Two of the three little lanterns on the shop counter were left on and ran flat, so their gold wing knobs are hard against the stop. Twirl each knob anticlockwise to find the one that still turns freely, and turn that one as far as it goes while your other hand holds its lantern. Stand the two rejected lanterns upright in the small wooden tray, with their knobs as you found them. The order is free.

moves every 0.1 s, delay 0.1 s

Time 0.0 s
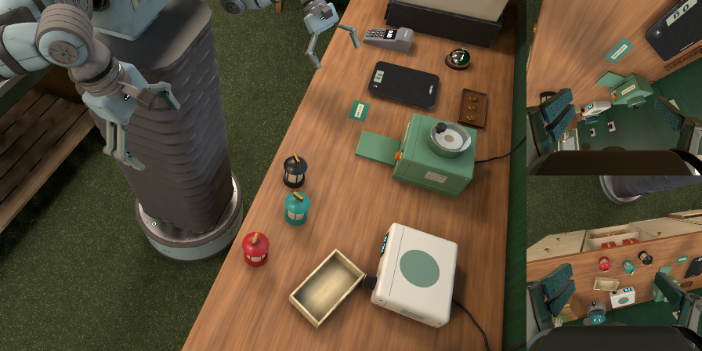C556 R452632357527596508547480586120e377590349 L555682473546568443588473539120e478667528

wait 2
R500502500e500503500 L500499500
R500505500e500505500 Le502504500
R500508500e500507500 Le504506501
R499510500e500510500 Le505508501
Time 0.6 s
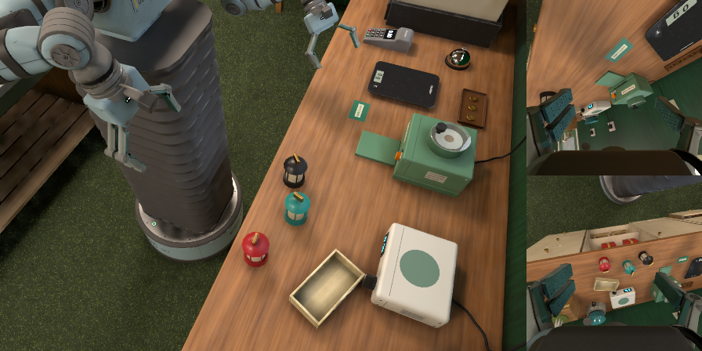C556 R452634357527596508547480586120e377591349 L555681473546568443588473539120e479667528

R499511500e500512500 Le506509501
R500514500e500514500 Le507511500
R500516500e500515500 L500498500e508511500
R499517501e500517501 Le509512500
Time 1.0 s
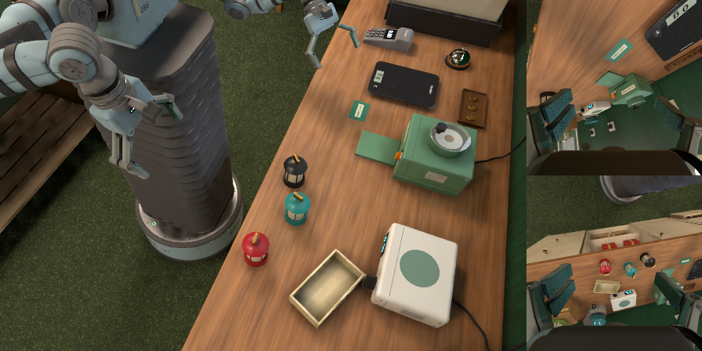C556 R452640357527596508547480586120e377597349 L555682474546568443588472539120e481671528

R499518501e499518501 Le510513499
R500520500e500520500 Le511514499
R500521500e500523500 Le511513499
R500521500e501525499 Le511512498
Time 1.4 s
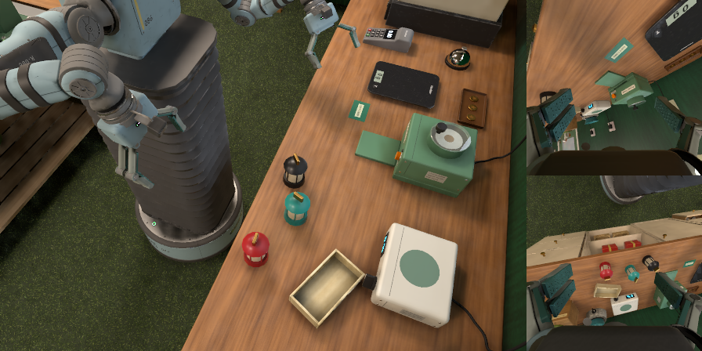C556 R452649357527596508547480586120e377605349 L555681474547568443588472539120e485677528

R500521500e501527498 Le511511498
R500521500e501527498 Le510511498
R499522500e501526498 Le511511498
R499520500e500520500 Le511511497
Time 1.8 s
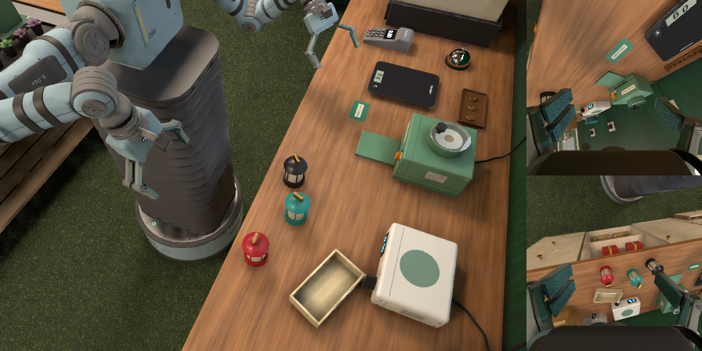C556 R452658357528596508547480586120e378617348 L555681474547568443588472539120e489683528

R500520500e499517501 Le511511497
R500518500e498513502 Le511510496
R499516501e498509503 Le510510496
R500514500e499509502 L500501500e509508497
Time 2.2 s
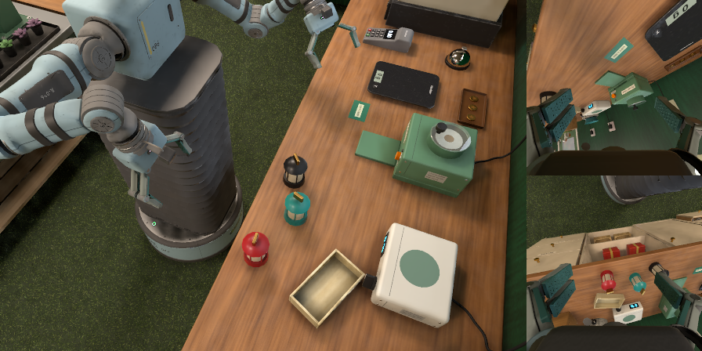C556 R452667357527596508547480586120e378625349 L555681474547568443588472539120e494687526

R500512500e500511501 Le507506497
R500511500e500512500 Le505505498
R500508500e500509500
R500506500e500507500
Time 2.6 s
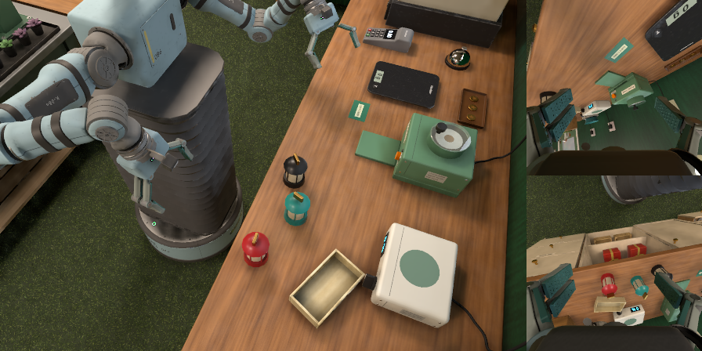C556 R452672357527596508547480586120e377629349 L555681474546568443588473539120e498690525

R500504500e500504500
Re500502500
hold
hold
R505502501503502499472 L500499495501503498460
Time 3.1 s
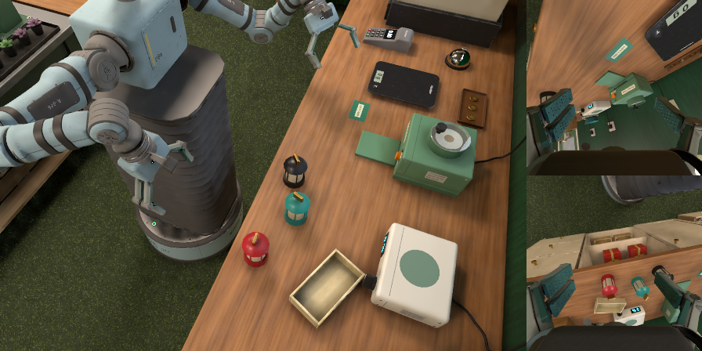C556 R451673357527596508547480586120e377631349 L555681474546568443588473539120e499691524

R512505500508505497500 L499496488502508496460
R522509498514510493500 L499493477504515493460
R532513497519516490500 L499490468506522490460
R538517495523520488500 L498487461508526487460
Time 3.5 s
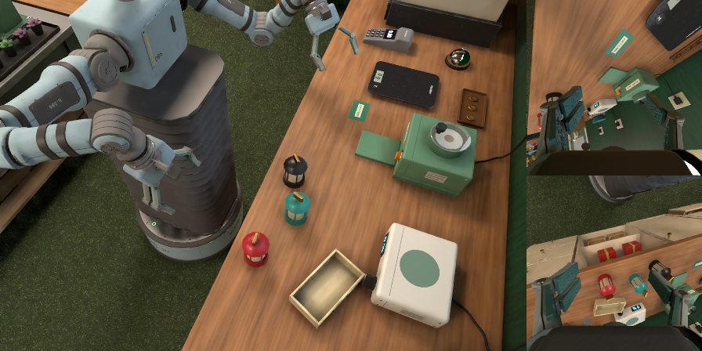C556 R456675357533593516552468579097e378632349 L555680468543567440590466527088e500690519

R539517493525521487500 L497486460509528485464
R539517492525523486500 L497485461509529484500
R535516492523525486500e504523497 L497485464509528484500
R533515492523526486500e499534498 L496486465510529483500
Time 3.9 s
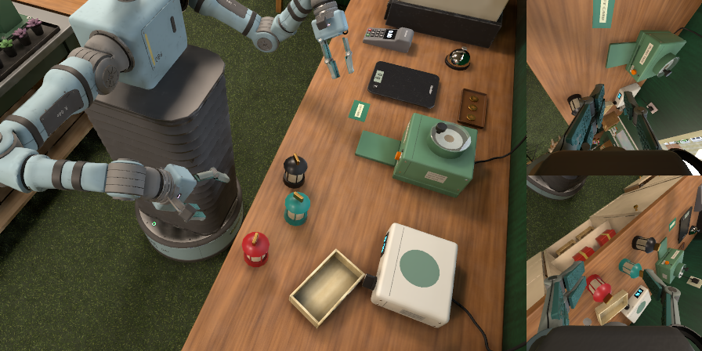C556 R472683355555576535563435543092e381636347 L555674451531569434583447484032e504683503

R529514492523526487500e496536501 L495487467510529482500
R525513493524526488500e497521502 L494490469510528482500
R521509493524527488500e497510501 L495487471510528482500
R515508492523528490500e497510502 L495491474511527482500
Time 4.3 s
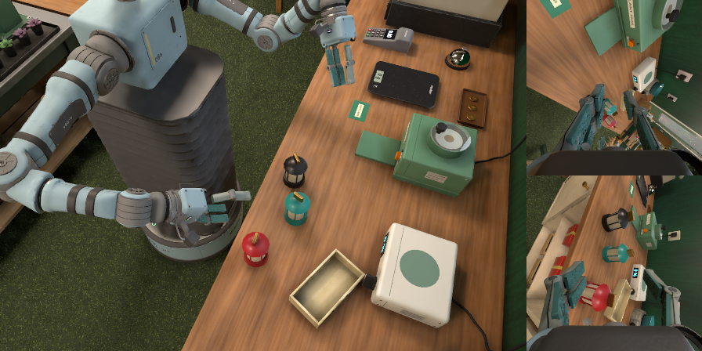C556 R484689352580551532556417492092e381648347 L553668436519573434551435444032e505672489

R510506492522527492500e495516502 L495492477511527482500
R506505493521525493500 L495493481510525484500
R504502494519522493500 L495494484509522486500
R501501494518521495500e495518504 L495495486509521486500
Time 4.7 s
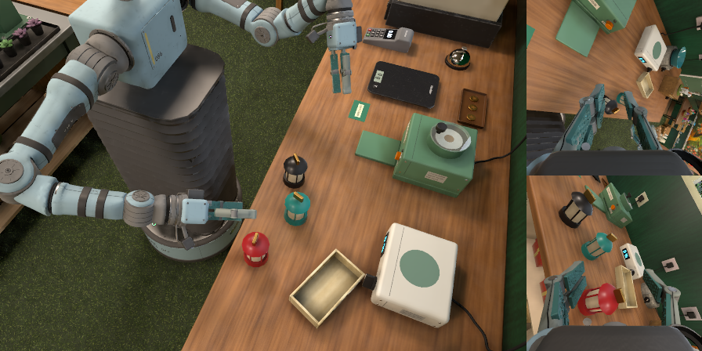C556 R489692349594532511533423446092e378655348 L551665426512580441507440420032e504660480

R499503494521524497500e493522507 L496495487511523484500
R495504494524525498500e495524507 L496495487512526483500
R493503494525525498500e497524507 L495496488512527483500
R492503494526526499500 L496495489512526483500
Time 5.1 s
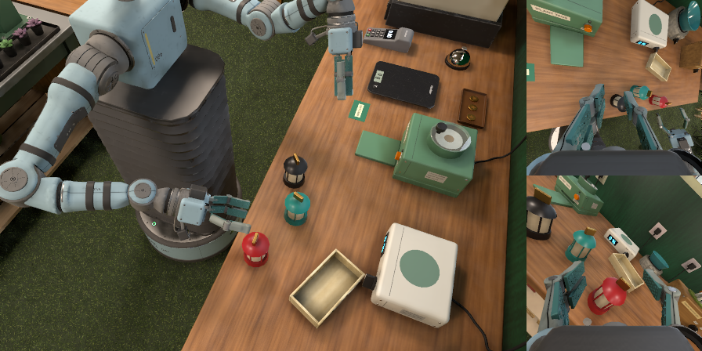C556 R489693346595527486504443418092e376663350 L549663420511586450465457417032e502650474

R491504495526525500500 L497496491511524485500
R491504496525524501500 L498496493509520487500
R492504497524522503500 L499497496506514491500
R495503499521517503500 L500498499503508495500
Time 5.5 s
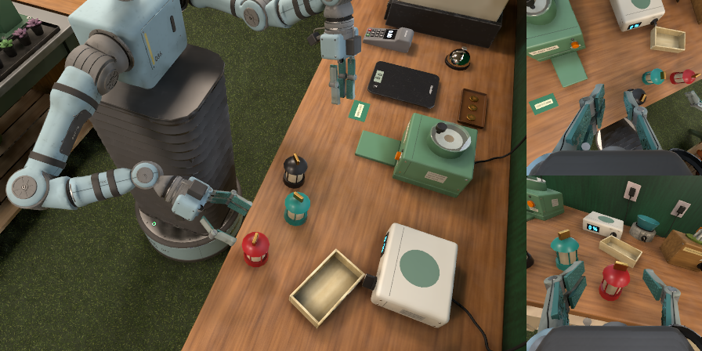C556 R485695344585537464469479407092e377675354 L547662415515591461429482431032e499640470

R497501500515511502500
R499500500508506501500
R500500500503503501500
hold
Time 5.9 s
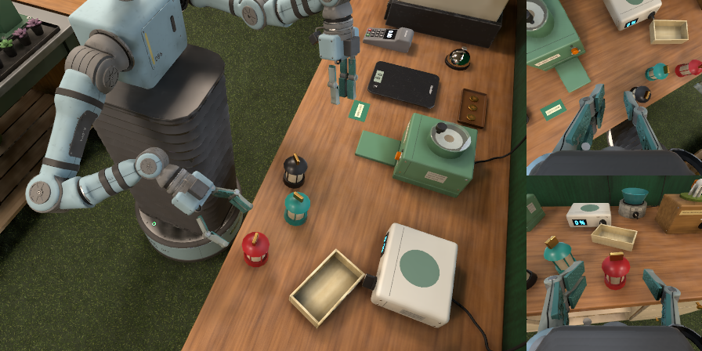C556 R484696344577550459453500412092e382682356 L547661415516591463424487436032e498639469

hold
R504503497
R508509493 L500500500
R515515489
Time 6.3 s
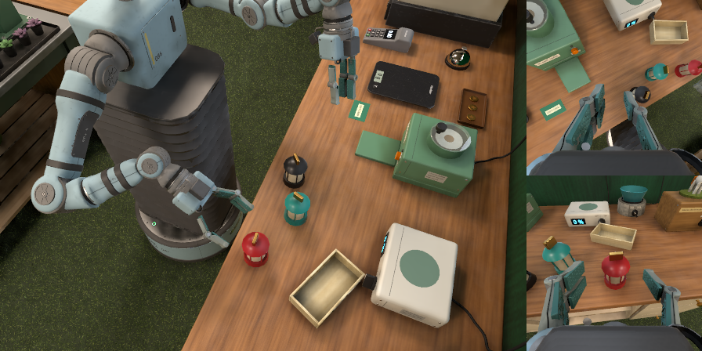C556 R484697343576550459453500412092e384685357 L547661415516591462424487436032e498639469

R520519486
R520518487
R517514490
R511508494
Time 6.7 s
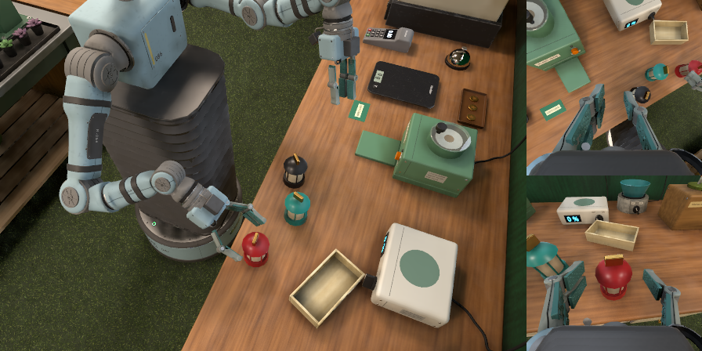C556 R492704338576551459453500412092e392697365 L547661415516591463424487436032e498639469

R506505497
R502502498
R501500499
hold
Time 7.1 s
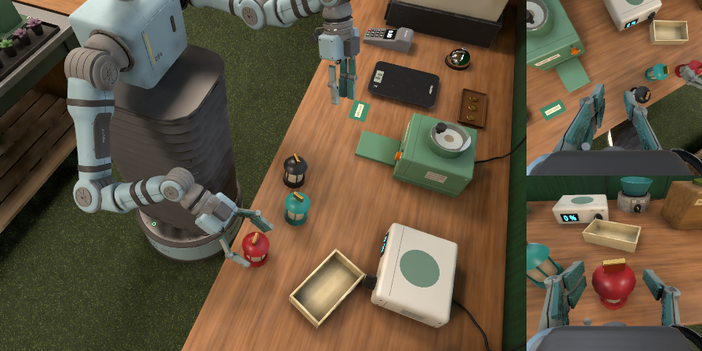C556 R496707336576550459453500412092e397700368 L547661415516591462424487436032e498639469

hold
R500500501500500500460
R500500501500500500460
R499500500500500500460
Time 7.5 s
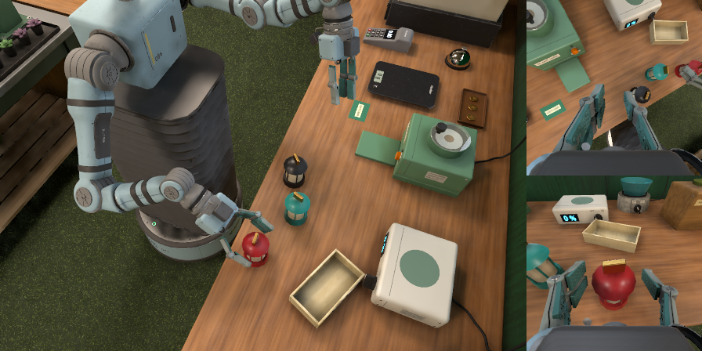C556 R496707336576550459453500412082e397700368 L547661415516591462424487436032e498639469

R499500500500500500466
R500500500
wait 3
R500499500
R500494500
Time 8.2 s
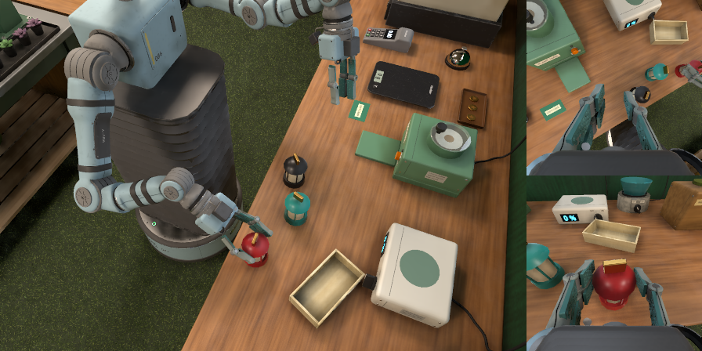C556 R496707336576550459453500412063e397700368 L547661415516591462424487436032e498639469

R500486501
R504475506499498500500
R509463513498495501500
R516456522497492502500
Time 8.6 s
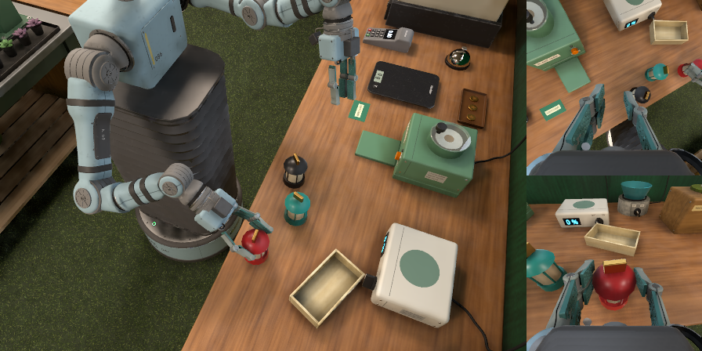C556 R497701337576550460454499411063e399698366 L547661415516591463424487436032e498639469

R522455529496489502500
R526456533496487502500
R529459537495485502500
R532466540494482502500
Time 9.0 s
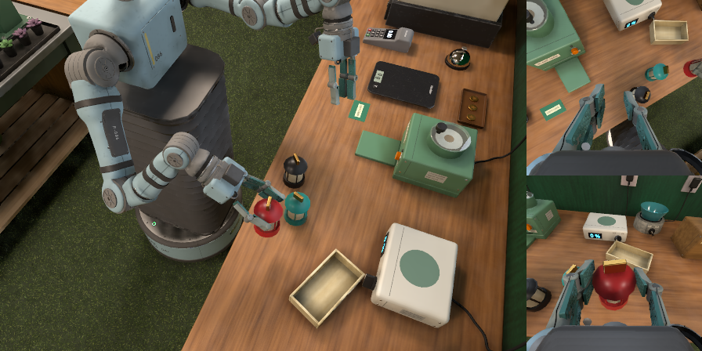C556 R505682349580552469468493406063e419697367 L547661415516591463424487436032e498639469

R535475543493480502500
R538487545493479501500
R540497547493477500500
R539505547492477500500
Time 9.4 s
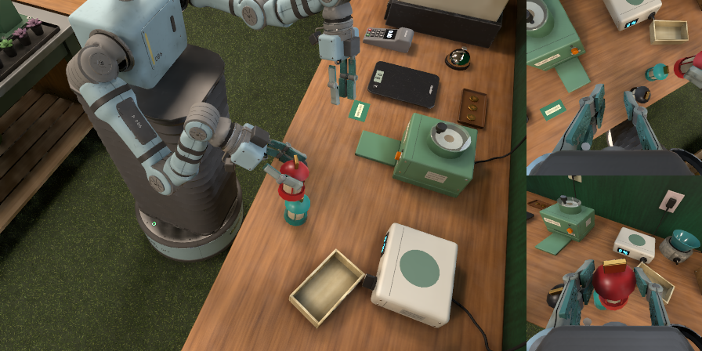C556 R520671368584553488497482402063e443694380 L547661415516591463424487436032e498639469

R538509546492478499500
R538513546492479498500
R536516544493480498500 L500500500
R533518542493482498500 L500504499
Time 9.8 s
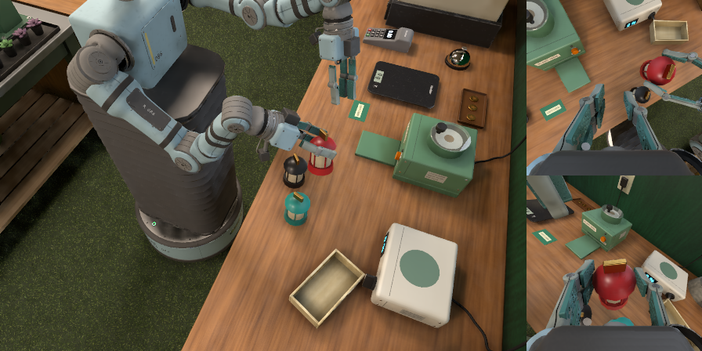C556 R538675388585552510529470409063e455692396 L547661415516591463424487436032e498639469

R528517535494485497500 L501509497
R520513525496490498500 L502515494
R511508515498494498500 L503519492
R504505506 L503519491
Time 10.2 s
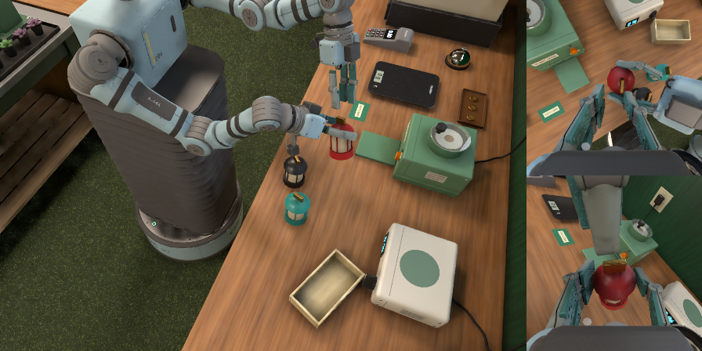C556 R550682404582552525548461422063e459690406 L548665414516591463424487436032e498641469

L503517492
L502512494
L501507497
L501503499
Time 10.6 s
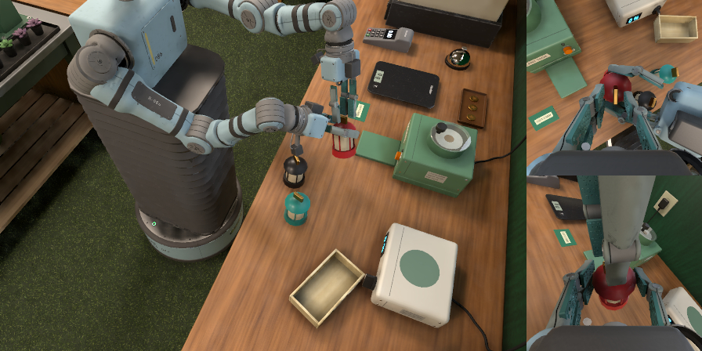C556 R551683406582551526549460423063e459690407 L549673410515591463424487436032e497641468

hold
hold
hold
L499499500501501499476
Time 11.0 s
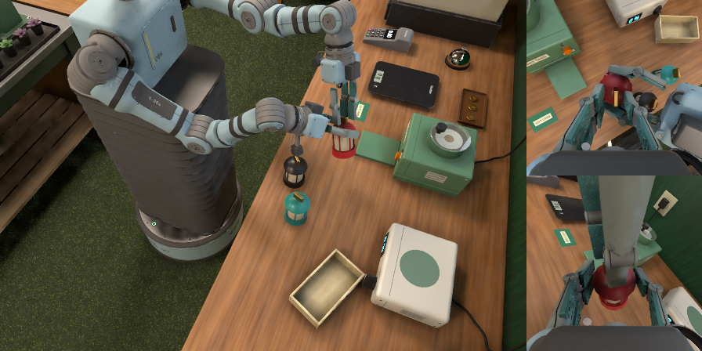C556 R552683406582551526549460423063e459691407 L550674410516591462424487436032e497642468

L498499499
L498499499499497501500
L499500499498491504500
L500500500498486506500
